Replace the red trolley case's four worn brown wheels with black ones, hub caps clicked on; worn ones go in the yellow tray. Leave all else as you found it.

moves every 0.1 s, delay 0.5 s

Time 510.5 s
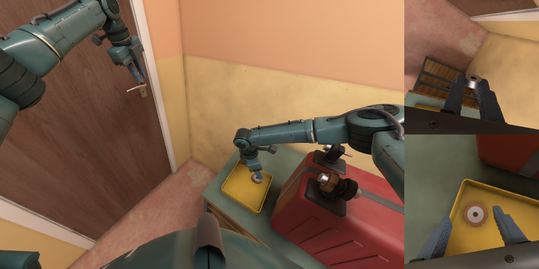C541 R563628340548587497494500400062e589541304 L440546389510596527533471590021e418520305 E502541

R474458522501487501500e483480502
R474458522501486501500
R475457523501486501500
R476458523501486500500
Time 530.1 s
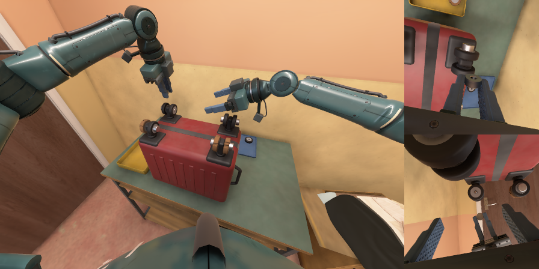C541 R514558357416539537464510407088e615546286 L471557371510596528532470590021e414525305 E502541

R500535501 L501521504500499500500
R495525502 L499511504
R495513501 L498503502
hold
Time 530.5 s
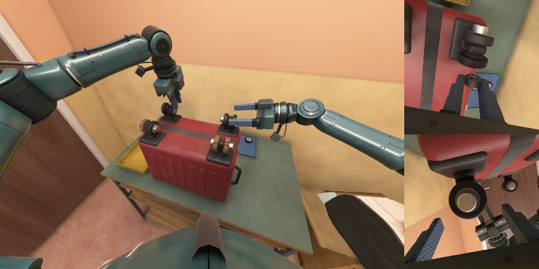C541 R530570352408522533467500406088e622562273 L478567370510596527532471590021e416530307 E502541

hold
L500500500
R500500500500500500460
R500500500500500500460
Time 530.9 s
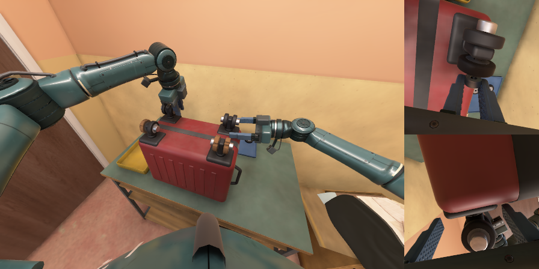C541 R529581353407520532467499405088e620569272 L478574371510596527531471591021e417533308 E502541

R500500500500500500460
R500500500500500500460
R501500502500501500490
R501500502500501500490
R501500502500501500490
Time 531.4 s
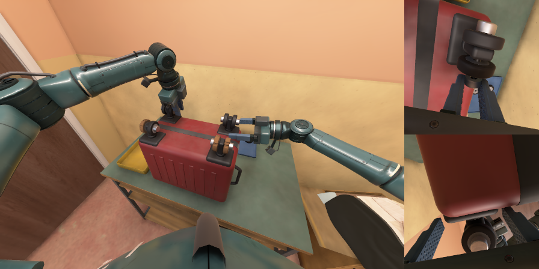C541 R529582353407520532467499405078e620569272 L478574371510596528531471590021e417533308 E502541

L498500501e499495499
L495500502500501500500e496498498
L495500502e496499498
L496501501
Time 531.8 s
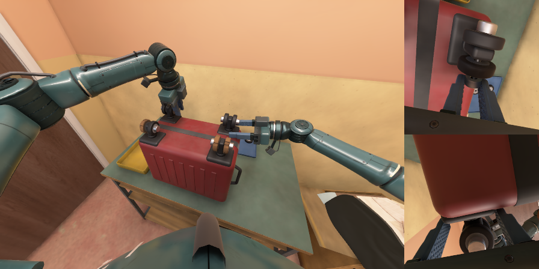C541 R529582352407520531468499405068e620569272 L478573371510596528531471590021e417533308 E502541

L497501501
L495500502
R504500501 L493500503
R506500500 L491500503
R509500499 L489500504
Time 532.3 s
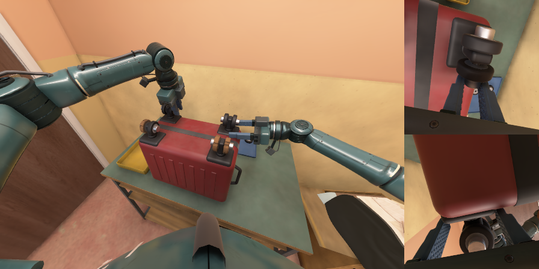C541 R529582352407520531468499405068e620569272 L477573371510596528532471590021e416532307 E502541

R511500499 L486501505500499501500
R512500498 L486500505
hold
hold
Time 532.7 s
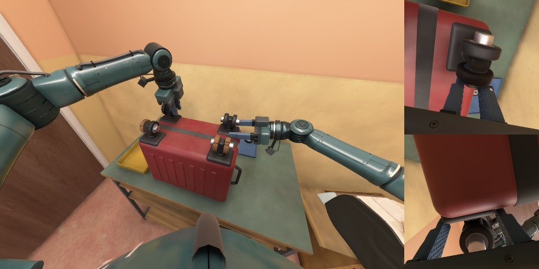C541 R529582352407520531468499405068e620569272 L475573372511596527532471590021e415532307 E502541

R507500500 L492500503
R503500501 L498500501
R502500502 L501500500
R501500502 L503499499
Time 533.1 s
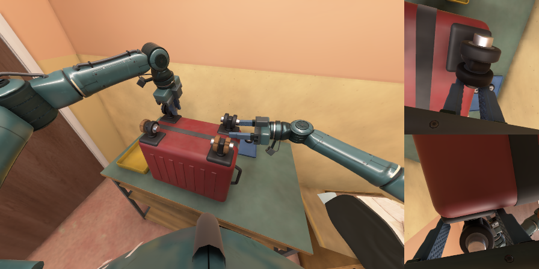C541 R529582352407520532468499405068e620569271 L475573372513596526533471590022e414533306 E502541

R500500502 L504499499
hold
hold
R500500502500500499520 L504499499500500499516
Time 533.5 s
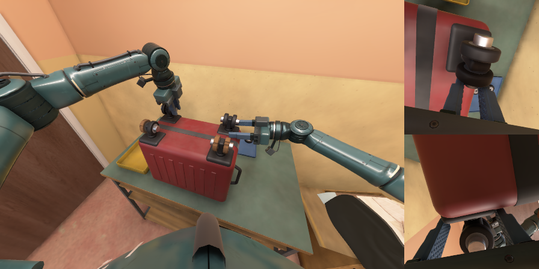C541 R529582352407520532468499405068e620569272 L475574372511596527532471590021e415532307 E502541

hold
R500499502 L503499499
hold
hold
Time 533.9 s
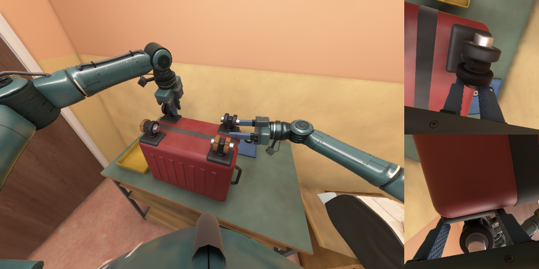C541 R529582352407520532467499405068e620569272 L475574372510596527532471590021e415532307 E502541

hold
R501495499 L500497499
R502486498 L500491497
R504474496500501500500e508485497 L498483492500500499500
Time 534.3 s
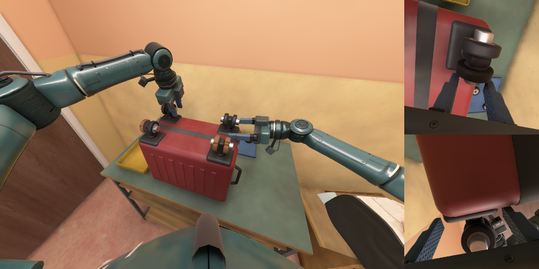C541 R529581353407520532467500405088e620569272 L476573372510596527532471590037e415532307 E502541

R505464492501502500500e512478494 L494476487499501497500
R505462484502502499500e515476488 L486472480498503494500
R503467475503503499500e516477482 L477473474497504489500
R500478468502503499500 L468479470496505485500
R496489464502502499500 L463486469494506483500
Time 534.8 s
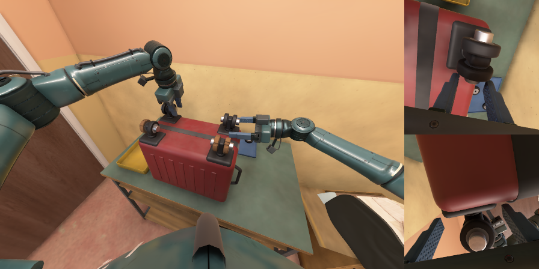C541 R529578352407520532467500405088e621566272 L476571371510596527531471590037e414531306 E502541

R492498462 L460494470493507483500
R488504460499499499500 L458500472492506483500e459515462
R484513462497498498500 L460507475493505484500
R479524467497497498500 L465514480493504486500
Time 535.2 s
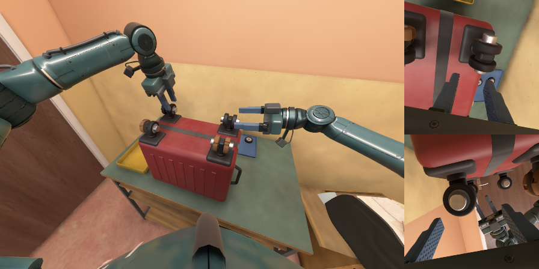C541 R531563343409521537463503407088e628556265 L467559360526594523532469590037e401530299 E502541

R479532477497497499500 L476519487494504490500
R482534489 L488520495
R488526497499499499500e495507510 L497515500499501498500
R495513500499499499500e497503506
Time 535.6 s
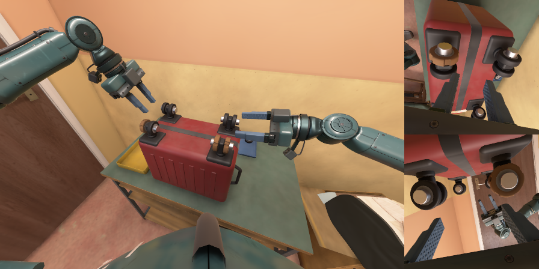C541 R528563329410522537463503407088e632552257 L452557350547588513532470590037e384536284 E502541

Re499499502 L500502500
hold
R500500500
hold
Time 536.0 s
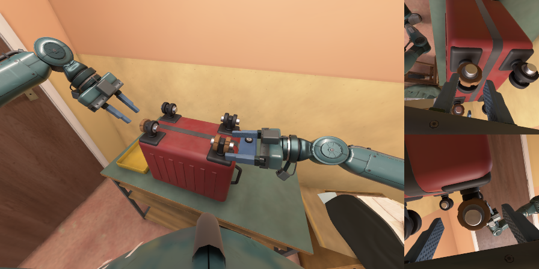C541 R520575321409524533466501406088e630556259 L444564345557582506532471590037e380541278 E502541

R500502500 L502504501
R499505501500499500500 L505510502
R498508501 L508515503
R498510501 L508516503
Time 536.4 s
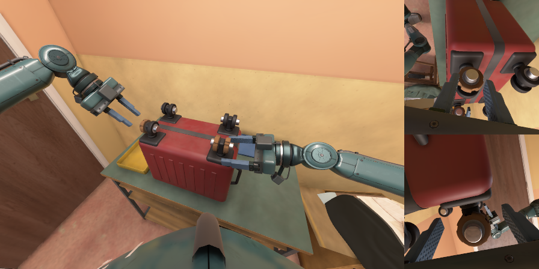C541 R519577321409525533466500406088e630556260 L444566345558581506532471590037e379542278 E502541

R499509500 L507512501
R500506500 L506507500
R500504500 L504504500
hold
hold
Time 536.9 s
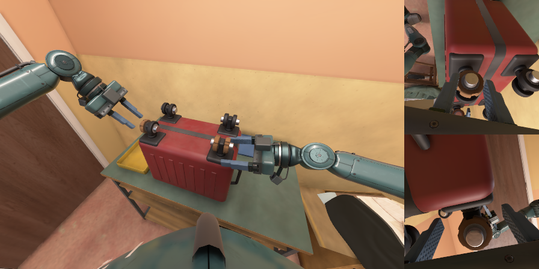C541 R518580321409525532467500406088e629558260 L446570346558581506532471590037e380543279 E502541

hold
hold
hold
hold
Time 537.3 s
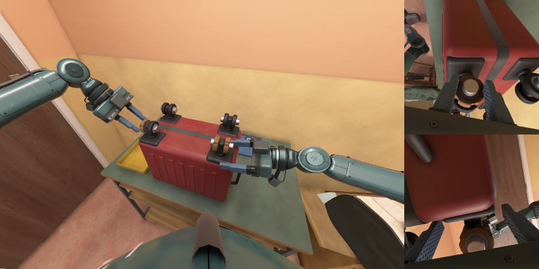C541 R518582321409525532467500406088e629560260 L448573346558581506532471590037e380544279 E502541

hold
R500501500499500500460 L499500500501500500463
R500501500499500500460
R500501500499500500460 L500500500
R501501500499500500460
R502501502500500500460 L501500500499500500500
R502501502500500500490
R502501502500500499490 L499500501
R504501501500500499490 L495500502
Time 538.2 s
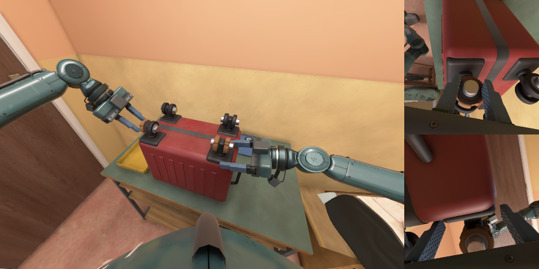C540 R518582321408525531468500405073e629560260 L448573347558581507532470590022e380544279 E502541

R505501501 L491500503
R507501500 L487500504500499500500
L488500504
L491500504
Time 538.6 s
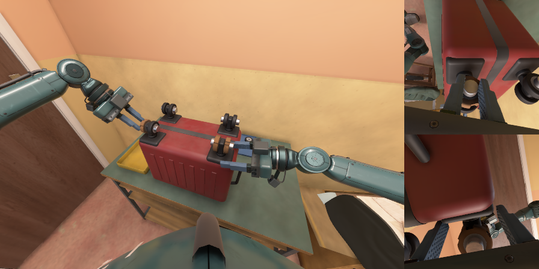C540 R518582321408525531468500405073e629560260 L448573347558581506532471590021e380544279 E502541

R503501501 L492500503
R501501501 L494500502
R500501502 L496500502
L498500501
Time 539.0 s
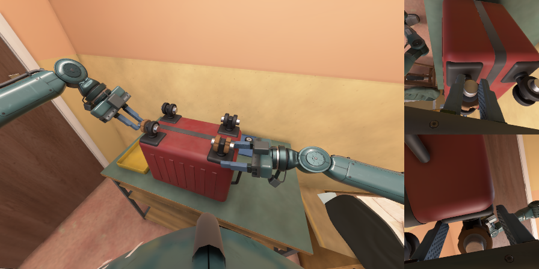C541 R519582320408525531468500405073e630560259 L444573348558581506532470590021e380544278 E502541

R500501502
hold
hold
R500501502500501500515
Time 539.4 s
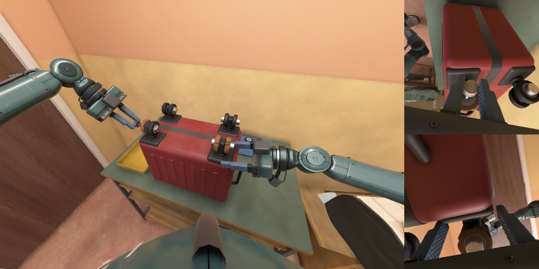C541 R518582321408525531468500405073e629560260 L441573349558581506531470590021e380544278 E502541

R500500502 L499500501
hold
hold
hold
hold
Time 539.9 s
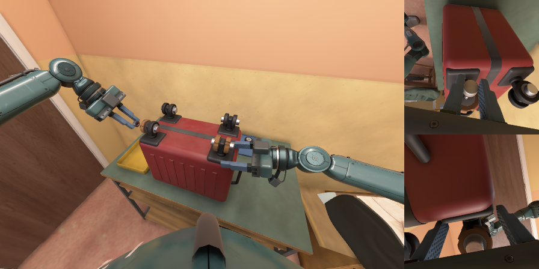C541 R518582321408525531468500405078e629560260 L441573349558581506532470590021e380544278 E502541

R501493499 L499500500
R503482499 L498500501
R502469500 L495500501
R497459501500500499500e502476507 L492500502
R491459503499500497500 L490499503
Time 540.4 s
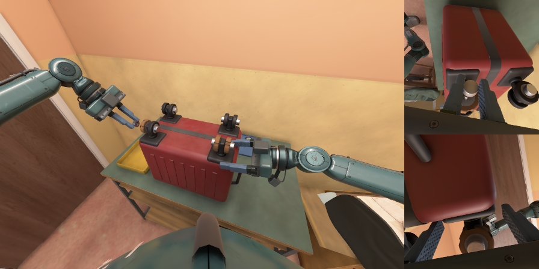C541 R518582321409525532467500406088e629560260 L441573349558581506532470590021e380544278 E502541

R486465506499500495500 L490498504
R480473509499501494500 L490498503
R473477511499501493500 L490498503
R465480513499501490500 L489497504
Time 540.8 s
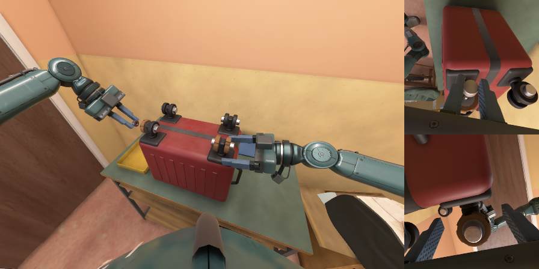C541 R519573321409525532467500406088e630553261 L439573349558581506532470590021e379544278 E502541

R458483516499502488500 L487497505
R453488518498502487500e454467550 L486496504e499495501
R450493517498502486500 L487495504
R450497516498501486500 L487495504
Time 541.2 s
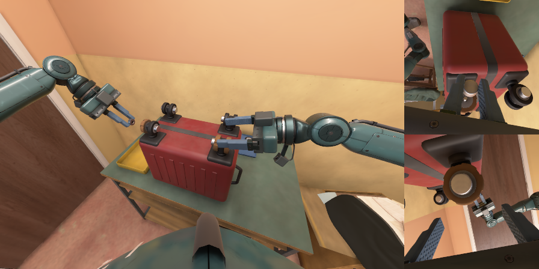C541 R511558324412534532467502406088e626543272 L435572351558581506532470590021e379544278 E502541

R449500516498501486500 L488495504
R449504516498501487500 L488494504499499500500
R449507515498501487500e434479521 L488493504
R450512514498501488500e435484515 L487492504
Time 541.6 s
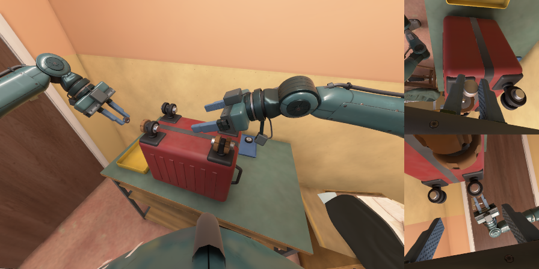C541 R492553331420550533466507406088e608531292 L429570353558581507531470590021e379543278 E502541

R451516513499501488500e435493511 L487490504500500501500
R458521512499501491500e444504508 L487487504
R469525510e461510505 L488486504
R482521507 L491489503
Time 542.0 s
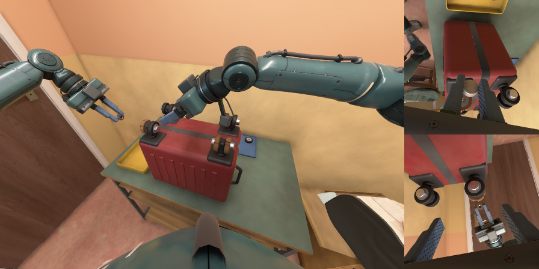C541 R474554337430564532466511406088e581522304 L425568354558581506531471591021e380542279 E502541

R493512503 L497494502
R499503501
L500500500
hold
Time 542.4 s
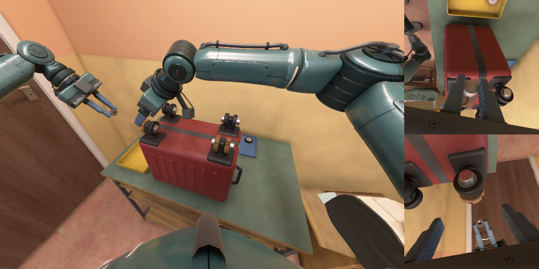C541 R455561342442575532467514407088e559522307 L419564356557582506531471591021e381540281 E502541

R501506500500500500474
R503516501499499500500
R503522502
R502520502
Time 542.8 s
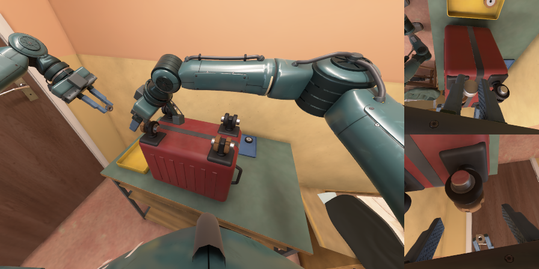C541 R452565344441574532467514407088e557523308 L418561356557582506531471591021e382539281 E502541

R501513501
R501506501
hold
R500500500
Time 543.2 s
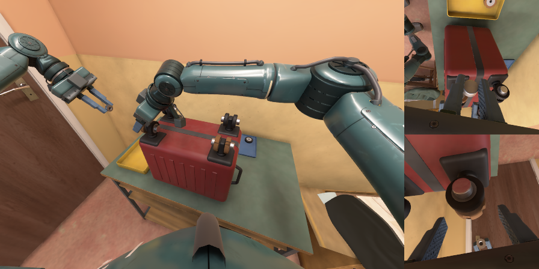C541 R452570344441575531468513406068e557526309 L418561356557582506531471591021e382539281 E502541

hold
R500500500500500500460
R500500500500500500460
R500500500500500500460
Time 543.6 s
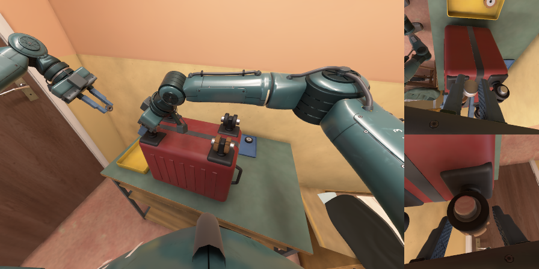C541 R453574344441575531468513406062e558528309 L418561356557582506531471591021e382539281 E502541

R500500500500500500460
R500500500500500500490
R500500500500500500490
R498500501500500500490
R493500503
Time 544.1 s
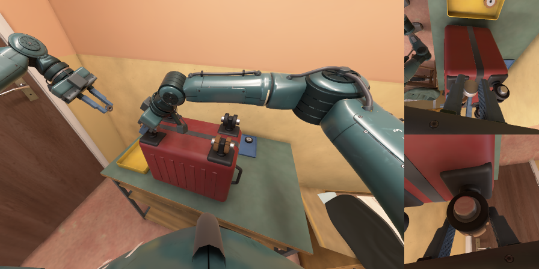C541 R453574344441575531468513406048e558528309 L418561356557582506531471591021e382539281 E502541

R489500504
R486500505
R488498504
R491495503
R494490500e493491498
R495484497e494489498
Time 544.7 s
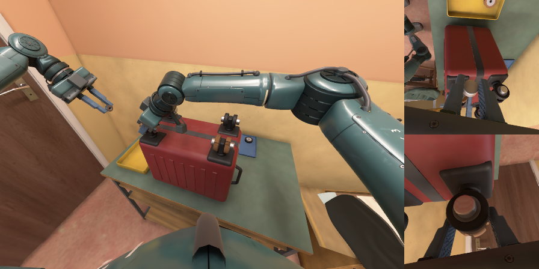C541 R451574345441575531468513406048e555529309 L418561356557582506531471591021e382539281 E502541

R493481492501499497500e490485496
R489484485501498493500
R491490481501497490500
R500496479501497491500
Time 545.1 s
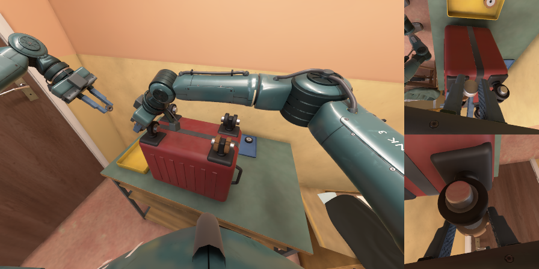C541 R447572346441575531468513406048e551528308 L418561356557582506531471591021e382539281 E502541

R507499484500497494500
R506500492500498497500
hold
R499500500
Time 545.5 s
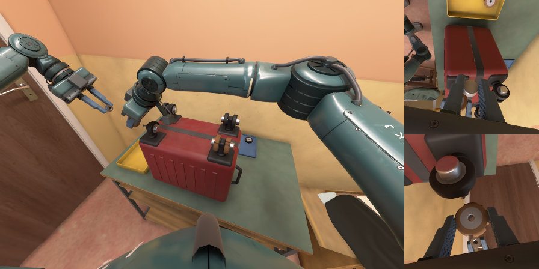C541 R443566342445578530470516406048e545522306 L418562356557582506531471591021e382539281 E502541

hold
B501502501
B503507503
B505515506
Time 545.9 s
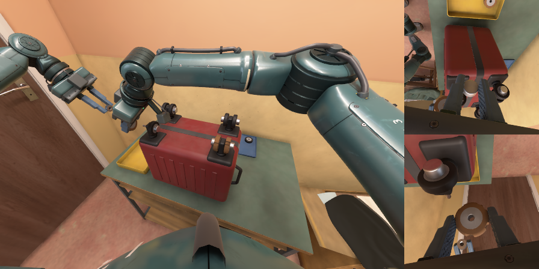C541 R445565337450582529475519405048e545520306 L418561356557582506531471591021e382539281 E502541

B507522509
B509528512
B511532514
B512534515
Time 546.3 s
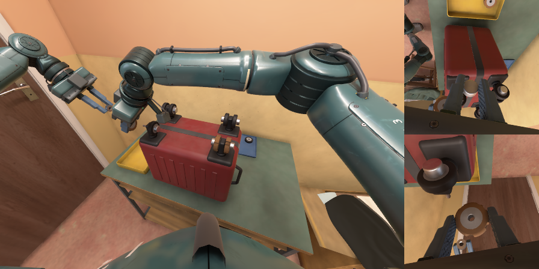C540 R444565337450582529475519405048e544520306 L418561356557582506531471591021e381539281 E502541

B512534514
B511532513
B510528512
B508523510
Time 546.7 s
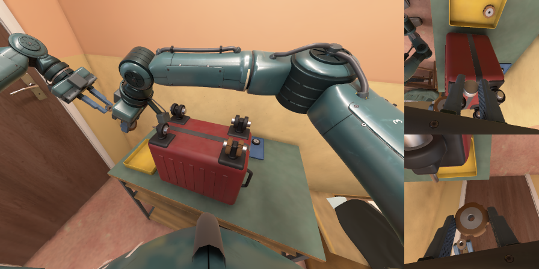C541 R444565337450582529475519405048e543520307 L418561356557582506531471591021e380539281 E502541

B505516507
B502508503
B502504502
B504507504
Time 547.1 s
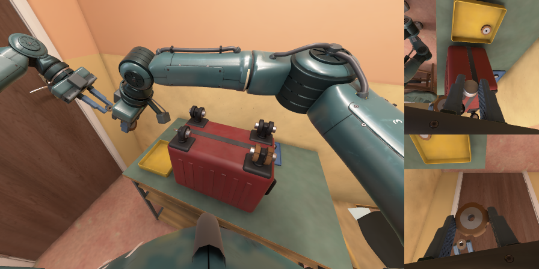C541 R444565337450582529475519405048e544520306 L418562356557582506531471591021e380539281 E502541

B507516507
B511524510
B514530513
B515533515
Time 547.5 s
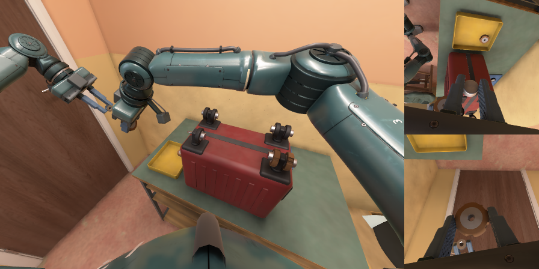C541 R444565337451582529475519405048e545520306 L418562356558582506531471591021e382539281 E502541

B515534515
B515533514
B514530513
B511525511
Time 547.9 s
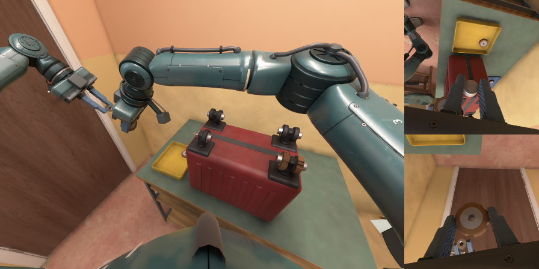C540 R444565337450582529475519405048e545520306 L418561356557582506531471591021e382539281 E502541

B508519508
B505511505
B503505502
B503506503
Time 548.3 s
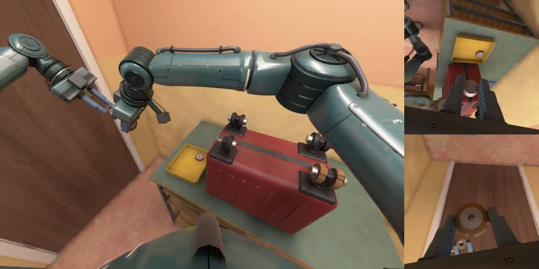C541 R444565337450582529475519405048e543520307 L418562356557582506531471591021e380539282 E502541

B507513506
B512522510
B516528512
B518532514
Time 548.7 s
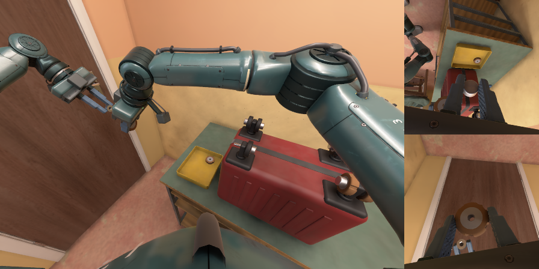C541 R444565337451582529475519405048e545520306 L418562356558582506531471591021e382539281 E502541

B519534515
B518534515
B517531513
B514526511
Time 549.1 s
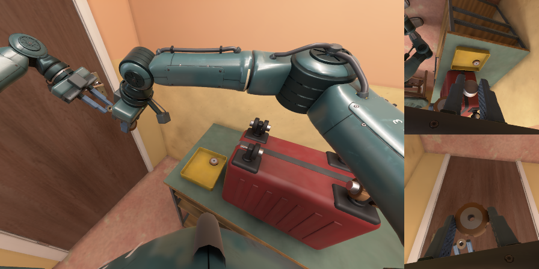C541 R444565337450582529475519405048e545520306 L418562356557582506531471591021e382539281 E502541

B511519508
B506511505
hold
hold
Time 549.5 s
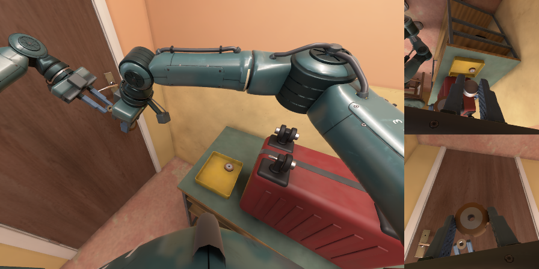C541 R444565337450582529475519405048e543520307 L418562356557582506531471591021e380539282 E502541

hold
hold
hold
hold
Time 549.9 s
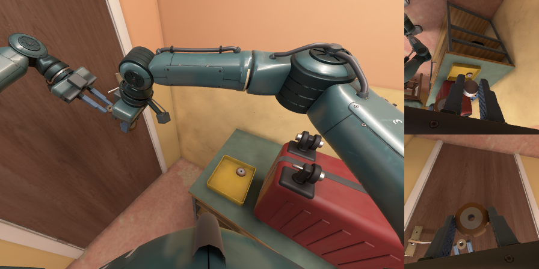C541 R444565337451582529475519405048e545520305 L418562356558582506531471591021e382539281 E502541

hold
R513504501500499497500
R527508503501499494500
R541513505501498492500
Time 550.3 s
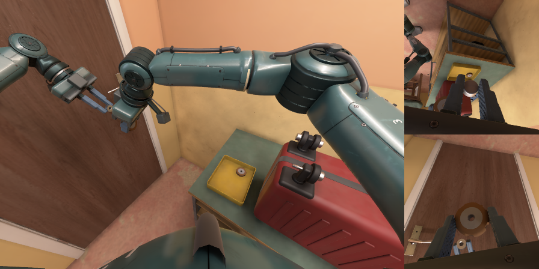C541 R444565337450582529475519405048e545520306 L418562356557582506531471591021e382539281 E502541

R548516505501498489500e529498502
R553520506501497486500e530496500
R554522505501497485500e528496499
R554524505500496484500e525499499
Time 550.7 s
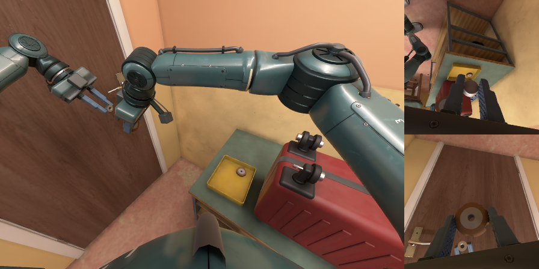C541 R452567338454584529477521405048e549520306 L418561356557582506531471591021e382539281 E502541

R553525506500496483500e521499498
R552528506499496483500
R551530506499496482500
R549532505498495481500
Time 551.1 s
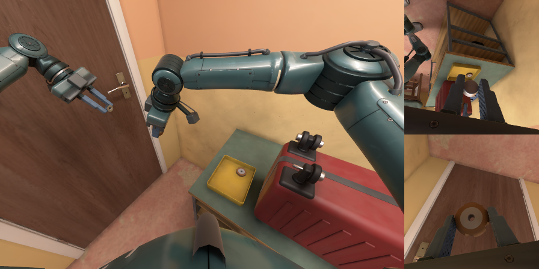C541 R473576340470591529486526404048e561519307 L418562356557582506531471591021e382539281 E502541

R548534505498495481500
R546536505498495481500e504506501
R544538505497495481500e499508502
R541539505496495481500e495513504
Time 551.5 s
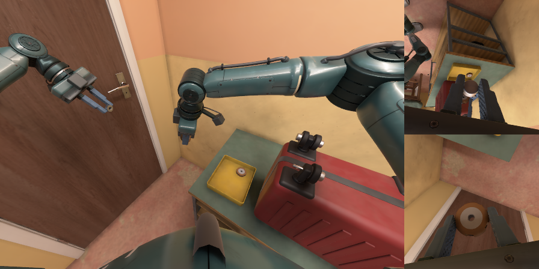C541 R495587342491596527499527404048e570520306 L418561356557582506531471591021e382539281 E502541

R538542505496495482500e493518505
R535545504495495482500e487522506
R532547504495495483500e484526506
R527548504495496483500e480529505
